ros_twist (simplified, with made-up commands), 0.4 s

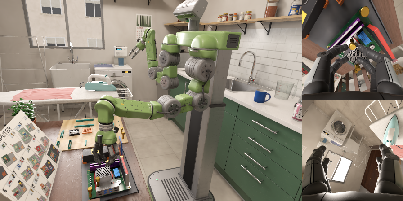R 223 -631 1237, 24 -75 -62, 74 56 -39, 126, tips 18 -74 147, 18 74 147, -18 74 147, -18 -74 147. L 559 297 844, 6 16 -99, -75 65 6, 22, tips 18 20 147, 18 -19 146, -18 -18 146, -18 19 146. Base. Camera 578 986 1381, -28 -90 -34, -96 29 4

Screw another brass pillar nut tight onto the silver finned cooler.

right_twist: {linear: {x: 0.000, y: 0.000, z: 0.000}, angular: {x: 0.00, y: 0.00, z: 0.00}}
right_gripper: {position: 0.126}
right_thumb: {thumb_x: 0.000, thumb_y: 0.000, thumb_z: 0.000}
right_index: {index_x: 0.000, index_y: 0.000, index_z: 0.000}
right_middle: {middle_x: 0.000, middle_y: 0.000, middle_z: 0.000}
right_ring: {ring_x: 0.000, ring_y: 0.000, ring_z: 0.000}
left_twist: {linear: {x: -0.034, y: 0.007, z: 0.000}, angular: {x: 0.00, y: 0.01, z: 2.14}}
left_gripper: {position: 0.023}
left_thumb: {thumb_x: 0.000, thumb_y: 0.000, thumb_z: 0.000}
left_index: {index_x: 0.000, index_y: 0.000, index_z: 0.000}
left_middle: {middle_x: 0.000, middle_y: 0.000, middle_z: 0.000}
left_ring: {ring_x: 0.000, ring_y: 0.000, ring_z: 0.000}
cmd_vel: {linear: {x: 0.000, y: 0.000}, angular: {z: 0.000}}
